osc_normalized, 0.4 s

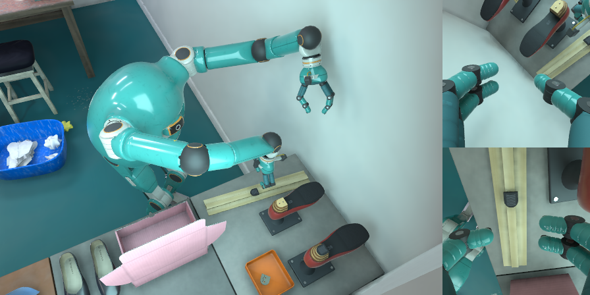R 550 -20 902, 0 0 -100, 71 -71 0, 45, tips 0 -32 130, 12 31 131, -12 30 130. L 646 136 1205, 44 -37 -82, -89 -4 -46, 40, tips 0 29 145, 12 -28 147, -12 -28 147. Base. Camera 633 -692 2001, -21 54 -81, 91 42 5

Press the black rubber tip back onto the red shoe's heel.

[-0.047, 0.033, -0.546, 0.007, -0.001, -0.008, 0.28, 0.000, 0.000, 0.000, 0.000, 0.000, 0.000, 0.000, 0.000, 0.000, 0.000, 0.000, 0.000, 0.000, 0.000, 0.000, 0.37, 0.000, 0.000, 0.000, 0.000, 0.000, 0.000, 0.000, 0.000, 0.000, 0.000, 0.000, 0.000]
